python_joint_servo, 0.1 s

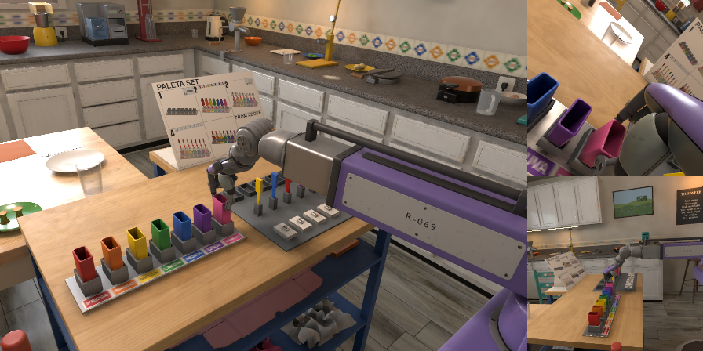R joints -11 92 86 -7 -56 12, 718 127 98, 0 0 -100, 100 2 0, 22, tips 15 16 122, 15 74 123, 7 32 69, -8 29 65, -17 31 57. Torso joints 636. Base. Camera 25 564 589, 69 -57 -46, -62 -78 4
arm.servo_j([-0.193, 1.609, 0.086, -0.124, -0.969, 0.207])
arm.gripper.move(0.022)
arm.move_thumb(0.015, 0.016, 0.122)
arm.move_index(0.015, 0.074, 0.123)
arm.move_middle(0.007, 0.032, 0.069)
arm.move_ring(-0.008, 0.029, 0.065)
arm.move_little(-0.017, 0.031, 0.057)
torso.move(0.636)
base.move(0.000, 0.000, 0.000)

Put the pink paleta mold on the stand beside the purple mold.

arm.servo_j([-0.193, 1.593, 0.086, -0.126, -0.952, 0.210])
arm.gripper.move(0.007)
arm.move_thumb(0.016, 0.029, 0.120)
arm.move_index(0.016, 0.062, 0.121)
arm.move_middle(0.007, 0.032, 0.070)
arm.move_ring(-0.008, 0.029, 0.064)
arm.move_little(-0.016, 0.031, 0.057)
